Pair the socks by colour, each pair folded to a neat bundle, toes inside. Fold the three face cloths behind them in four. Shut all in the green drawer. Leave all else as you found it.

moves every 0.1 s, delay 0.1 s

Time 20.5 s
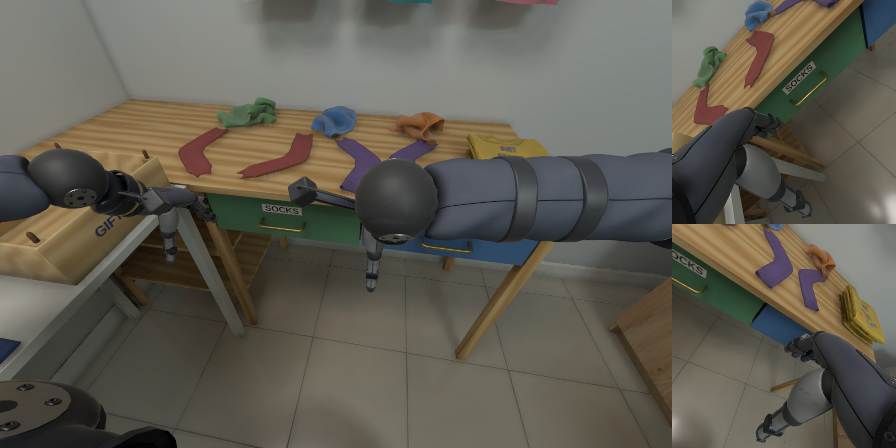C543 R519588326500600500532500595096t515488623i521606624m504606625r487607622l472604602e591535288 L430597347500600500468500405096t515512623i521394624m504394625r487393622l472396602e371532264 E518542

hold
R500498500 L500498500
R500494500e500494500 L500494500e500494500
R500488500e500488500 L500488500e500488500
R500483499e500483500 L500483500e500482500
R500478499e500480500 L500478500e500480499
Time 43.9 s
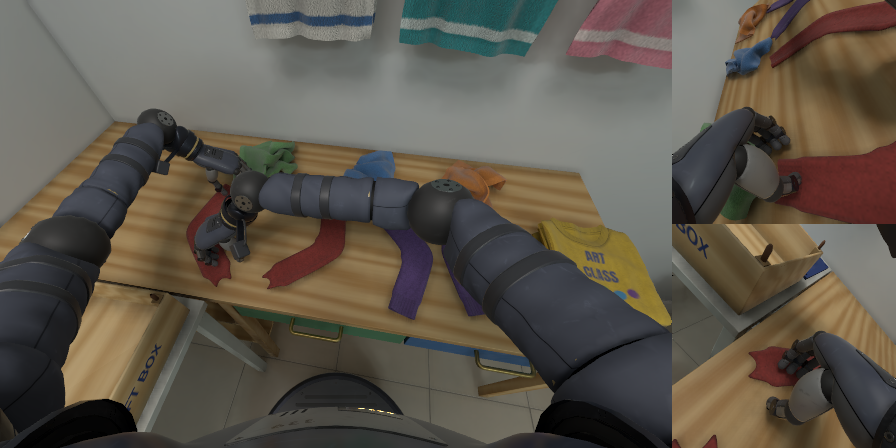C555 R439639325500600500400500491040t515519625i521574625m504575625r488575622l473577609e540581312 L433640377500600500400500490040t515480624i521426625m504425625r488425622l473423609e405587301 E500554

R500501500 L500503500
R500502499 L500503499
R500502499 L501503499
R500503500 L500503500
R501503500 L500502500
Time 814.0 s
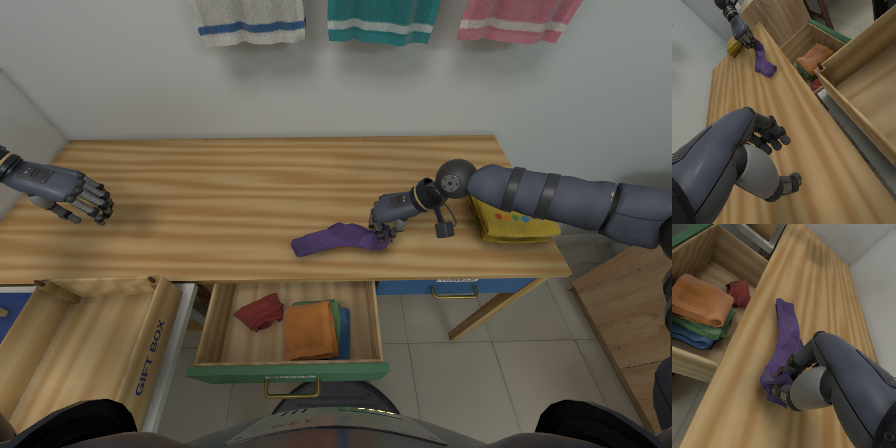C555 R531641341500600500401500517000t514537625i520550626m505549624r487547621l472549610e614569293 L368620340500600500400500499040t515481624i521426625m504426625r488425622l473423609e371568272 E500554

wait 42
R497498500500500499500
R494496501500500498500
R491494502500500496500
R490493502499500495500e489489513
R488493503499499495500e487490514
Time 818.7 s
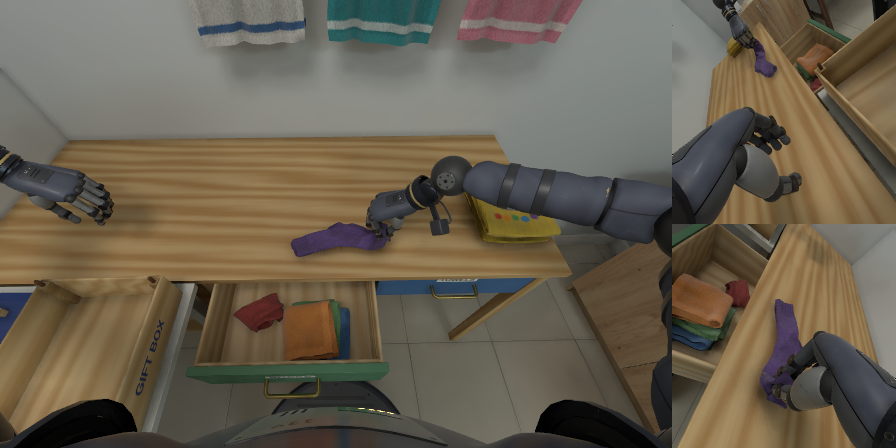C555 R528639342504600499402504517000t514537625i520550626m505549624r487547621l472549610e611567297 L368620340500600500400500499040t515481624i521426625m504426625r488425622l473423609e371568272 E500554

R488494503499499495500
R489497503500499495500
R490498503500498495500
R490498503499498496500
R489498503499498496500
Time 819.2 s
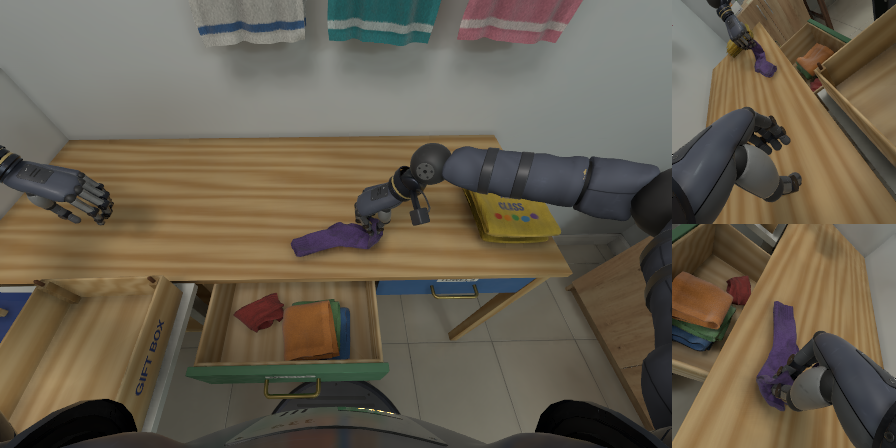C555 R522637343513599498402513514000t514537625i520550626m505549624r487547621l472549610e604564303 L368620340500600500400500499040t515481624i521426625m504426625r488425622l473423609e371568272 E500554

R490499504500498496500
R490499504500498495500
R491499503500498495500
R491500503500498496500
R492501503500498496500
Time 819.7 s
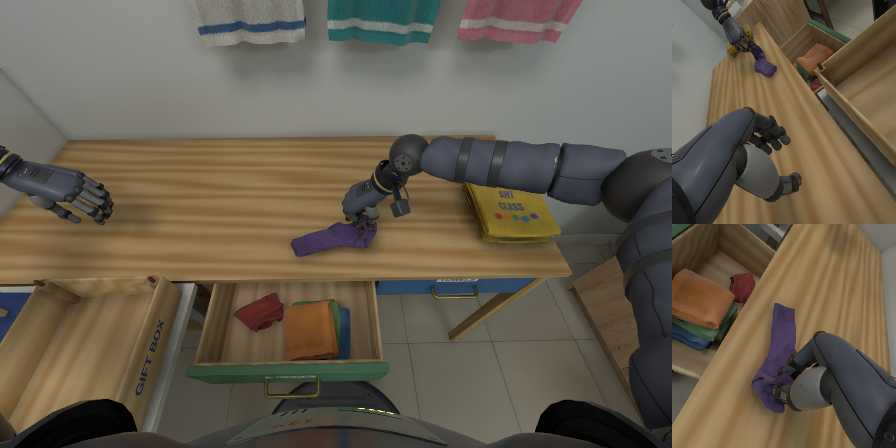C555 R518637345521598498403522511000t514537625i520550626m505549624r487547621l472549610e596563308 L368620340500600500400500499040t515481624i521426625m504426625r488425622l473423609e371568272 E500554

R492502502500498495500
R493503502499498495500
R493503502499498496500
R493503502500498496500
R493504502500498495500
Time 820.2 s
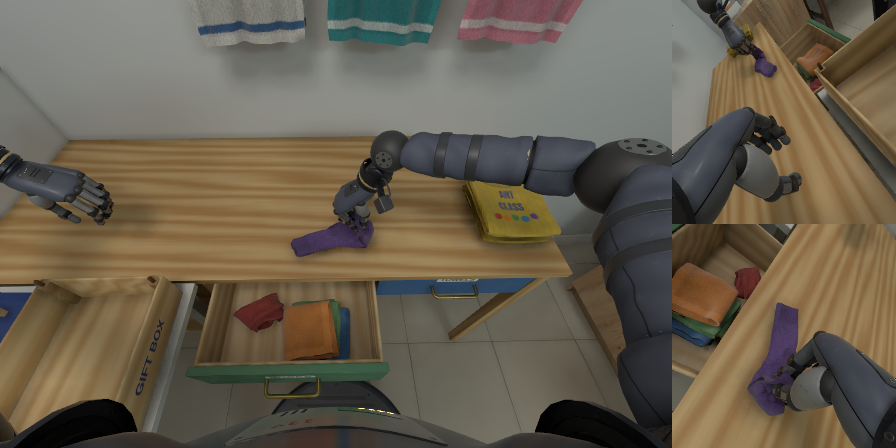C555 R514638346529596498405529507000t514537625i520550626m505549624r487547621l472549610e589563312 L368620340500600500400500499040t515481624i521426625m504426625r488425622l473423609e371568272 E500554

R494504502500499495500
R493503502500499495500
R493503502500498495500
R494504502500498495500
R494505502500499496500
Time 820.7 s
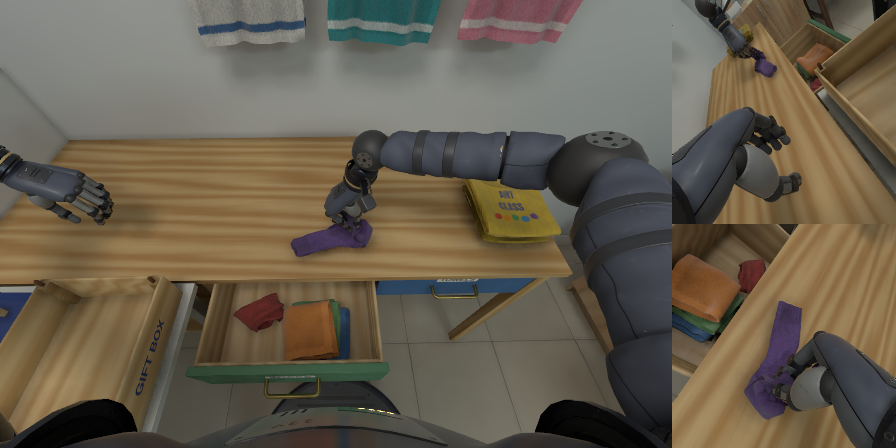C555 R511640348538592499408538504000t514537625i520550626m505549624r487547621l472549610e580563315 L368620340500600500400500499040t515481624i521426625m504426625r488425622l473423609e371568272 E500554

R494506501500499496500
R494508501500499495500
R494508501500500495500e483499504
R495507501500500495500
R496506501500500496500
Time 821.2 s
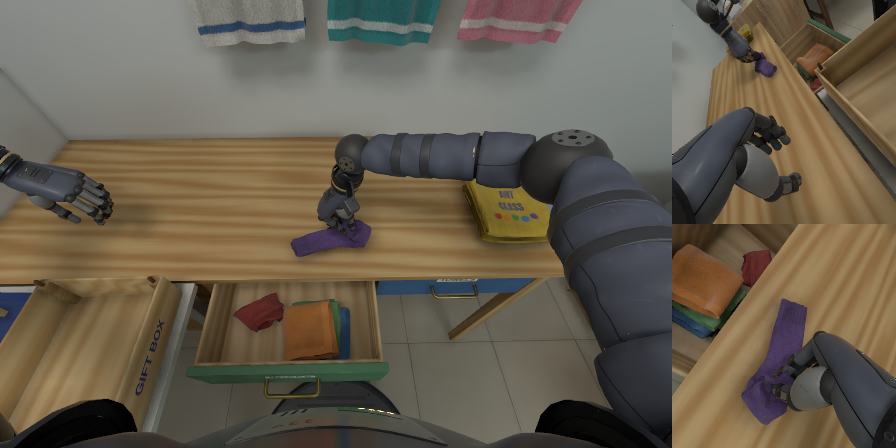C555 R508643349546589499411546503000t514537625i520550626m505549624r487547621l472549610e572563317 L368620340500600500400500499040t515481624i521426625m504426625r488425622l473423609e371568272 E500554

R497506500500500497500
R498504501500500498500
R499502500
hold
R500500500
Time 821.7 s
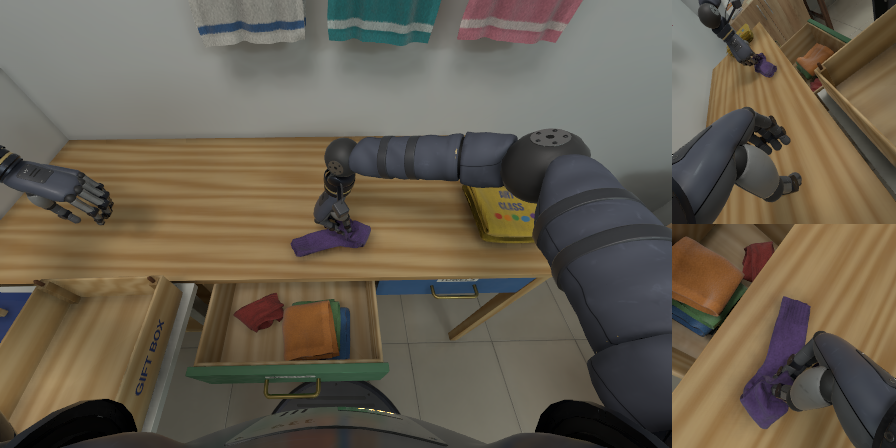C555 R507645349550587498413550503000t514537625i520550626m505549624r487547621l472549610e569564317 L368620340500600500400500499040t515481624i521426625m504426625r488425622l473423609e371568272 E500554

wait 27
R499500500t503524490i500489495m500499499r500504501l499504500
R499501500500499499500t502506496i501505500m499509500r500510501l498511501
R498501500t501491500i500514500m499516501r500514501l500517500
R498501499500499499500t500486500i499515499m499515501r500517501
Rt500485501i499513499m500510501r500511499l501506499
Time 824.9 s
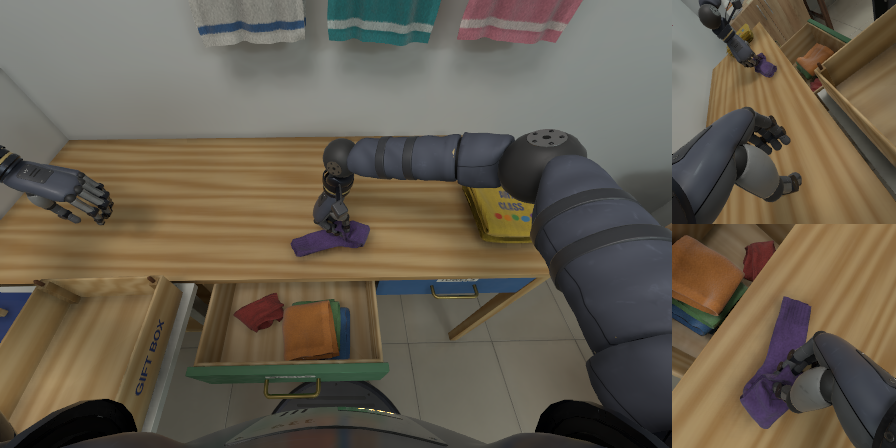C555 R506646349550586499414550502010t515535624i521559626m504561625r487559622l471563610e568564317 L368620340500600500400500499040t515481624i521426625m504426625r488425622l473423609e371568272 E500554

R499500500500499499500t500494501i500505500r500506499l501505499
R499500500t500499500
R499501500500499500500
R499501500500499500500
R499500500500499500500
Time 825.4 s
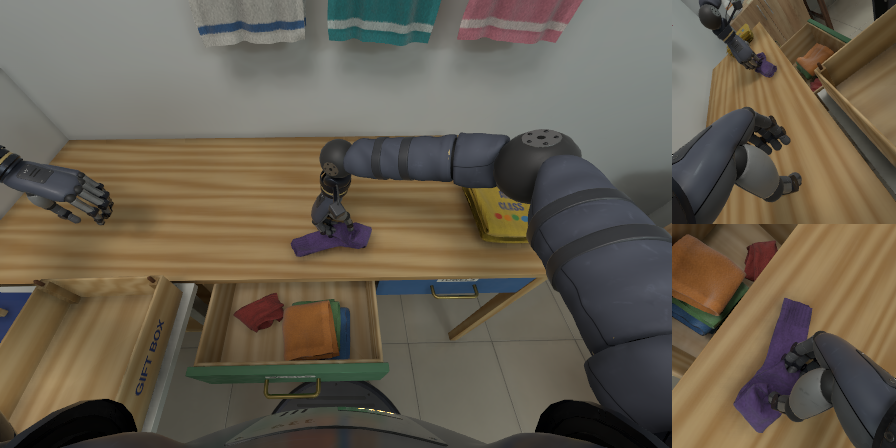C555 R505646349551586500414551500026t515526624i521568626m504568625r487568622l473570609e567564317 L368620340500600500400500499040t515481624i521426625m504426625r488425622l473423609e371568272 E500554

hold
hold
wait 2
R497500499500499500500
R493499498
R490498497500498500500
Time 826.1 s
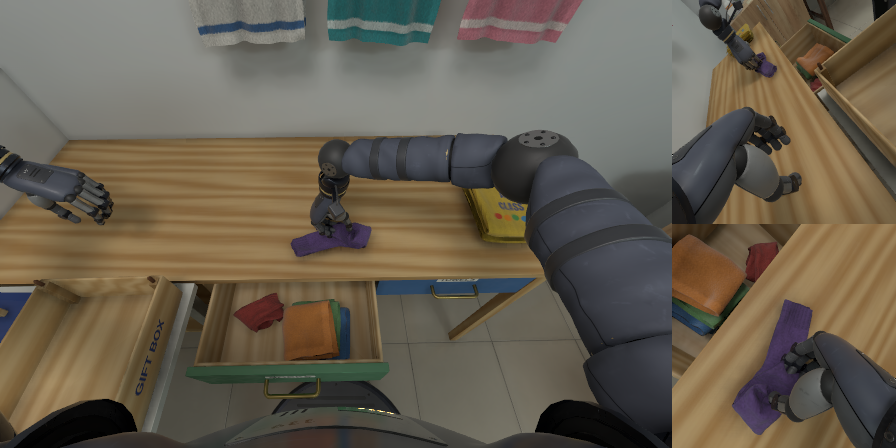C555 R504646349551586500414551499026t515526624i521568626m504568625r487568622l473570609e565564317 L368620340500600500400500499040t515481624i521426625m504426625r488425622l473423609e371568272 E500554

R488497498
R488497498501498500500
R488496497
R488495497500499501500
R489493498
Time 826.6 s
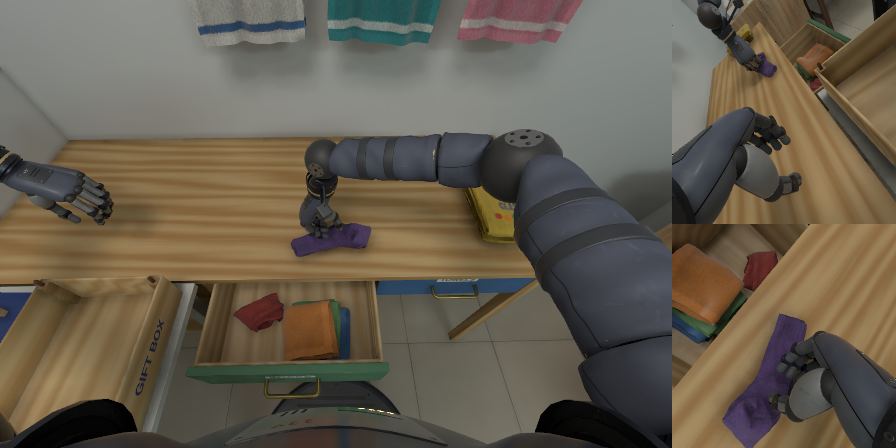C555 R497644348551586503414551497026t515526624i521568626m504568625r487568622l473570609e561564318 L368620340500600500400500499040t515481624i521426625m504426625r488425622l473423609e371568272 E500554

R490492498500499502500
R490491499500500502500
R490491499500500502500
R491491498500500503500e497495501
R493491498500500504500e501494501
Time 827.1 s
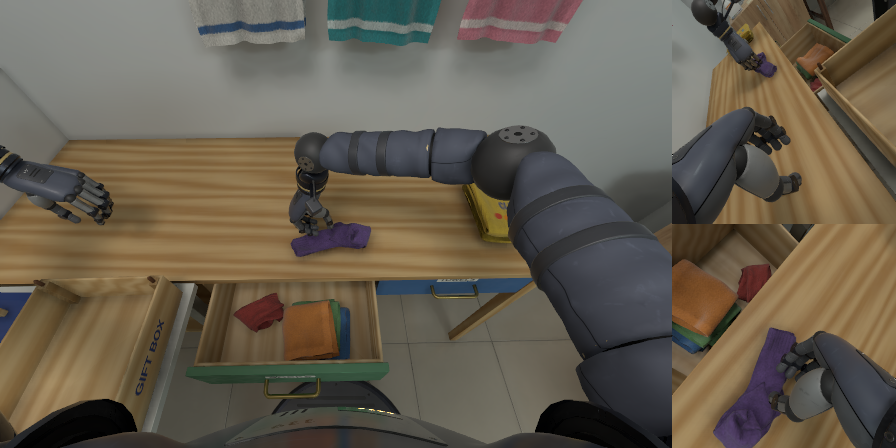C555 R492640347548588503412548496026t515526624i521568626m504568625r487568622l473570609e559563318 L368620340500600500400500499040t515481624i521426625m504426625r488425622l473423609e371568272 E500554

R496490499500501504500
R498491499499501504500
R499491500500501505500
R500492500500501505500
R500491499500501504500
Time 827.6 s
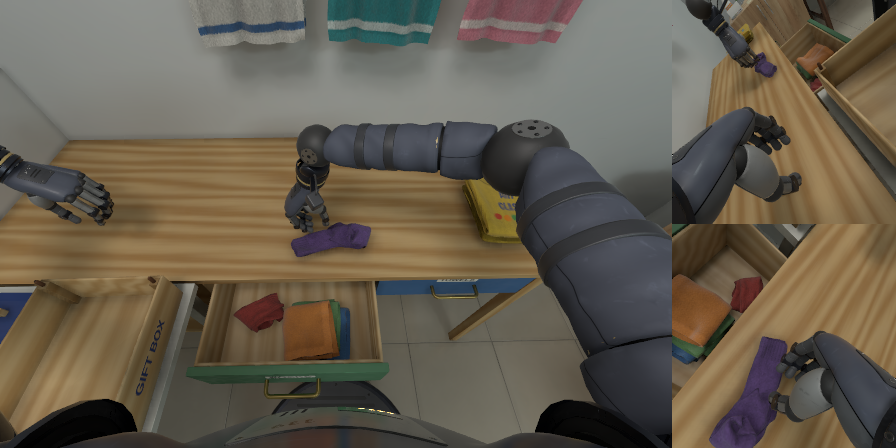C555 R490635346540592502409540498026t515526624i521568626m504568625r487568622l473570609e562561318 L368620340500600500400500499040t515481624i521426625m504426625r488425622l473423609e371568272 E500554

R500491499500501504500
R500492499500501505500
R501493500499501505500
R500494500499501504500
R500495500500500503500
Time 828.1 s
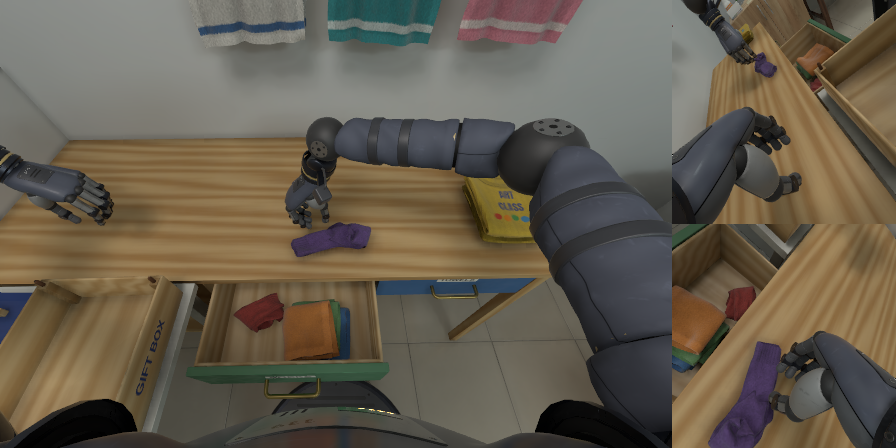C555 R489631346533594501406533499026t515526624i521568626m504568625r487568622l473570609e567561318 L368620340500600500400500499040t515481624i521426625m504426625r488425622l473423609e371568272 E500554

R500496500500500502500
hold
hold
hold
R505498500500500501500t500491500i500508500m500508500r500509500l500509500 L509500500t500497500i500501500r500501500l500501500
R511496501500499502500t500488500i500512500m500512500r500511500l500512500 L519501500500499500500t500493499i500503500m500502500
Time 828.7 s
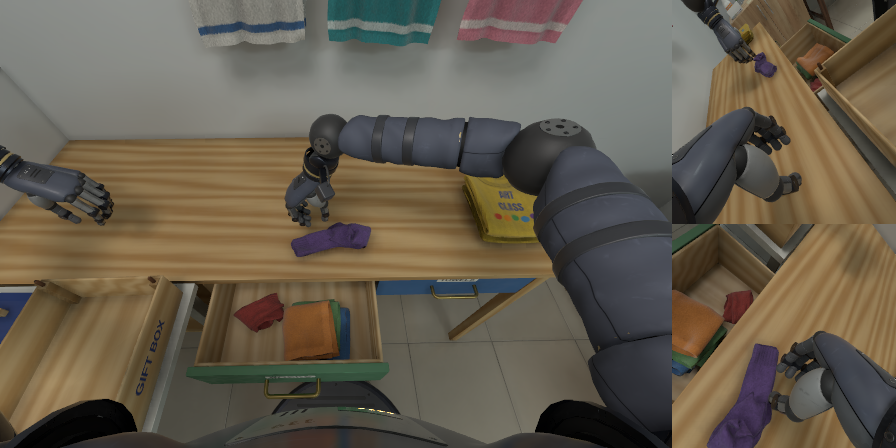C555 R490630346531595501405531499027t515526624i521568626m504568625r487568622l473570609e569561318 L368620340500600500400500499040t515481624i521426625m504426625r488425622l473423609e371569271 E500554

R517494502500498504500r500510500 L530501499500498500500t500498500i500501500m500501500
R521493503500498505500l500504500 L537501499500497500500t500502500
R522492503499498505500e526497494 L539502500500497500500i500499500
R522492503499497505500 L540502500500497500500
R522492504500497505500 L539503500500497499500
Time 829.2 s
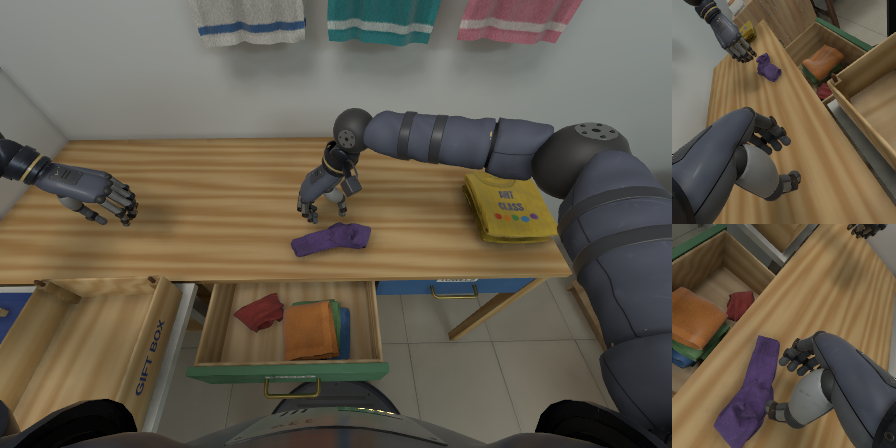C555 R499626347524597501403524496050t515514624i521579626m504579625r487580622l472582609e581560315 L385621340499600500400499495037t515479624i521427625m504427625r488426622l473424609e368569265 E500554

R522493503500498505500 L539502500500497499500
R523494503499498505500 L539502500500497500500e500500499
R523495503499497504500 L539502500500497500500e500499500
R523497503499497504500 L539503500500497499500
R522499503499498503500 L539503500500497499500
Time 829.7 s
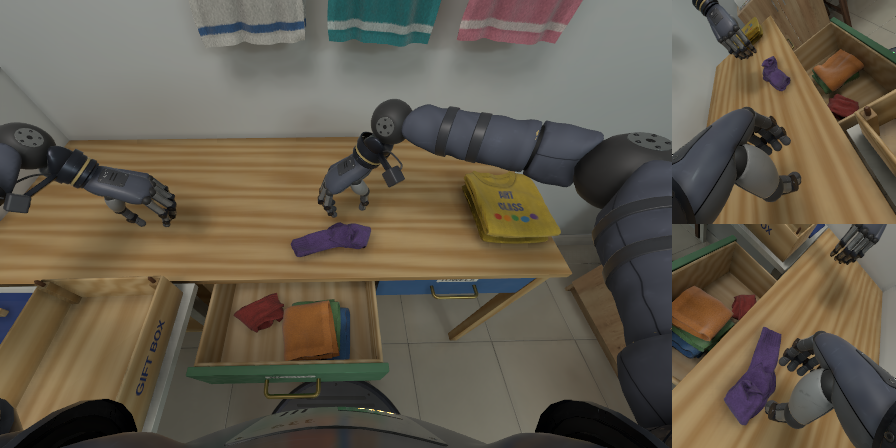C555 R510623349515599502402515491050t515514624i521579626m504580625r487580622l472582609e593562310 L406623340499600499401499490038t515480624i521427625m504427625r488426622l473424609e369570264 E500554

R523499504499498503500 L539502500
R523500504500497503500 L539502500501498500500
R523501503500497503500 L539502500501497500500
R522501503499498502500 L539502500500497500500
R523501504499498502500e511500493 L539502500500497500500
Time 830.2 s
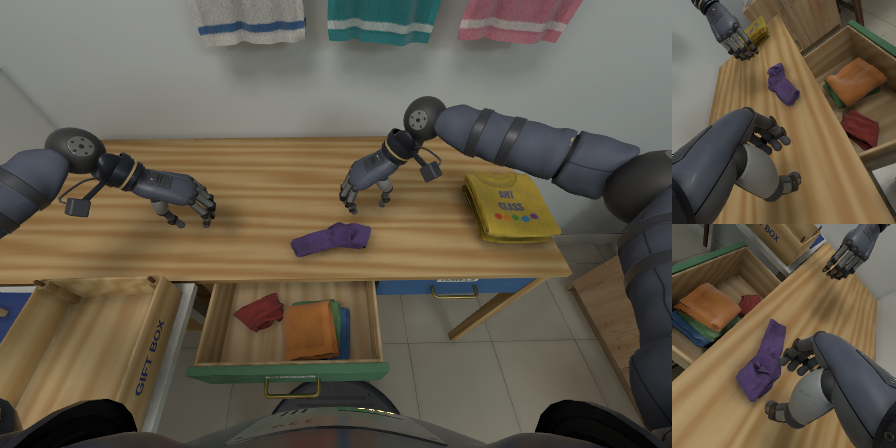C555 R522623351509600501401509486050t515514624i521579626m504580625r487580622l472582609e601564305 L427624340500600500401500485038t515480624i521427625m504427625r488426622l473424609e371574268 E500554

R523501504499497502500 L539503500500497500500
R523501503500497502500 L539503500500497499500
R522501503500498502500 L539504500500497499500
R522501504499498503500 L538506500501497499500
R523501504499498503500 L537509501501497499500e512509515
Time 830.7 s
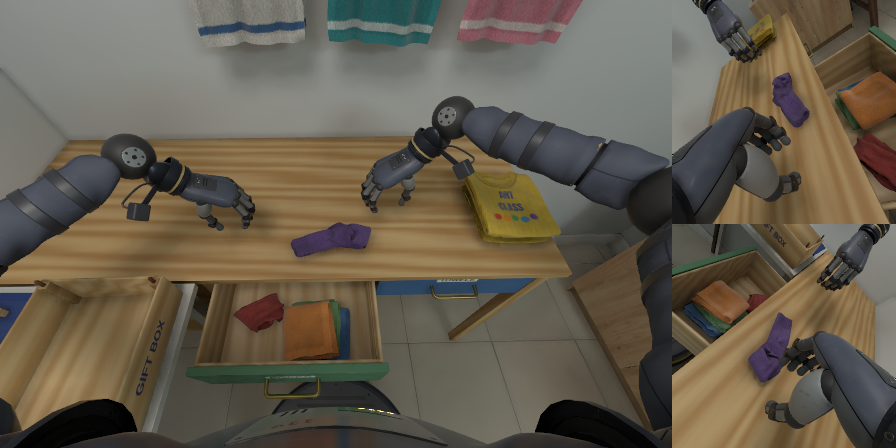C555 R534624353505600501402505481050t515514624i521579626m504580625r487580622l472582609e607565301 L448626340500600500402500479038t515480624i521427625m504427625r488426622l473424609e377580276 E500554

R523502503499497502500 L536513501500497499500
R523502503499497502500 L536515501500497499500
R522501504500497502500 L535517501501497499500
R522501504500498502500e506499495 L533519501501497498500
R521501503499498502500e505498496 L527521501
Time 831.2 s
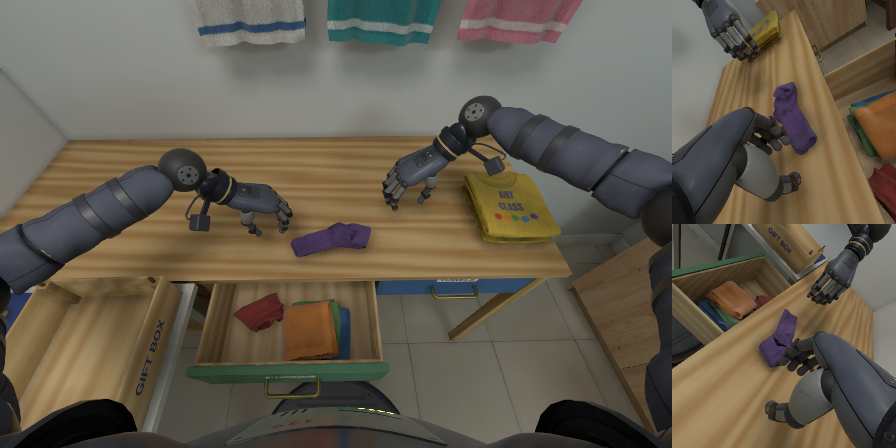C555 R546625355500600500403500476050t515514624i521579626m504580625r487580622l472582609e610567298 L467633340502600500403502474038t515480624i521427625m504427625r488426622l473424609e385587283 E500554

R518501502499498502500 L521522501501499499500
R514501502 L512520500501499499500
R510501502500499501500 L505515500
R505500500 L501508500
hold
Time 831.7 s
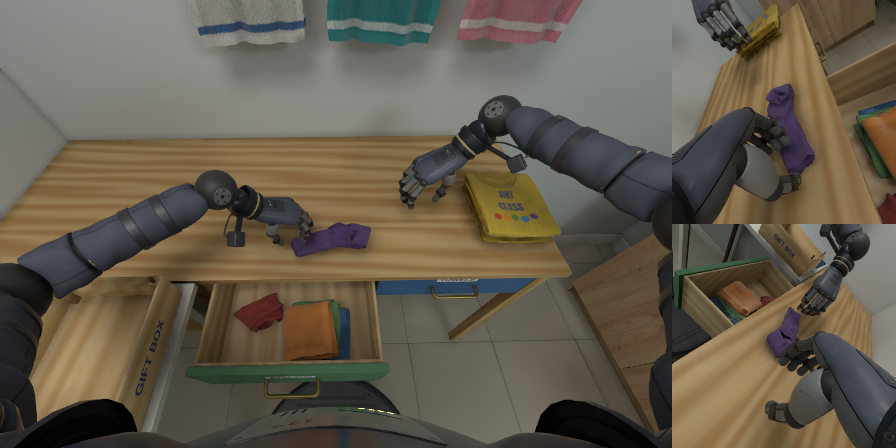C555 R554625356497600499404497474050t515514624i521579626m504580625r487580622l472582609e612567296 L475643341504600501404504472038t515480624i521427625m504427625r488426622l473424609e390592284 E500554

L500501499
hold
hold
hold
L500503500
L500506500
